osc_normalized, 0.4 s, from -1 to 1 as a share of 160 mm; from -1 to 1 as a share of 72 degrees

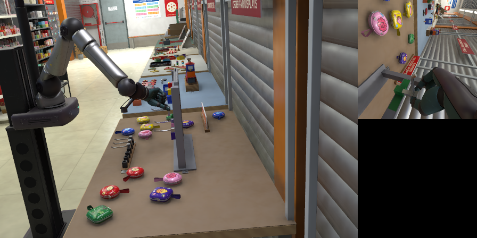R 631 -130 178, 80 1 -60, -1 100 0, 4, tips 15 33 124, 16 59 125, 6 45 63, -10 42 57, -22 42 51. Base. Camera 702 -1714 617, -1 95 -30, 100 -1 -9

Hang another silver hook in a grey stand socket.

[0.060, 0.023, 0.018, 0.000, 0.000, 0.000, 1.00, 0.000, 0.000, 0.000, 0.000, 0.000, 0.000, 0.000, 0.000, 0.000, 0.000, 0.000, 0.000, 0.000, 0.000, 0.000, 0.000, 0.000, 0.000]
